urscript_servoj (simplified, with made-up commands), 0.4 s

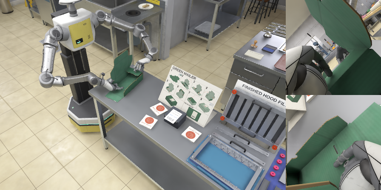R joints 40 50 -65 114 45 -28 131, 590 -24 44, -8 97 -23, 76 -9 -64, 60, tips 10 -2 134, 17 101 136, 7 47 80, -11 43 72. L joints 47 53 -62 71 -29 59 71, 632 162 67, 11 -54 -83, 10 84 -54, 29, tips 15 -20 122, 17 -82 124, 7 -47 80, -11 -44 71. Torso joints 746. Base. Camera 1723 -945 1245, -50 54 -68, 73 68 -1
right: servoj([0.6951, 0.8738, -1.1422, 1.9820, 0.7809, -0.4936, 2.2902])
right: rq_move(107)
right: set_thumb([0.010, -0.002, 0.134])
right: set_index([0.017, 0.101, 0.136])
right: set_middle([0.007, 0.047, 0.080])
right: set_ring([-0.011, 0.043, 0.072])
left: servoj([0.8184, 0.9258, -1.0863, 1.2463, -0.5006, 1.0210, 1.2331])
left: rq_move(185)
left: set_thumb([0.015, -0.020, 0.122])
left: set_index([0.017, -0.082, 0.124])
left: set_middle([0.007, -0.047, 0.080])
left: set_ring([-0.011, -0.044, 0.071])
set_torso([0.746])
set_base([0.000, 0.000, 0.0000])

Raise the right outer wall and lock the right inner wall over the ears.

right: servoj([0.6935, 0.8635, -1.1691, 1.9476, 0.8393, -0.4597, 2.2739])
right: rq_move(81)
right: set_thumb([0.010, -0.001, 0.134])
right: set_index([0.005, 0.126, 0.125])
right: set_ring([-0.011, 0.047, 0.077])
left: servoj([0.9158, 0.9485, -1.1830, 1.2881, -0.6270, 0.9464, 1.3476])
left: rq_move(219)
left: set_thumb([0.015, -0.023, 0.122])
left: set_ring([-0.011, -0.044, 0.072])
set_torso([0.744])
set_base([0.000, 0.000, -0.0002])
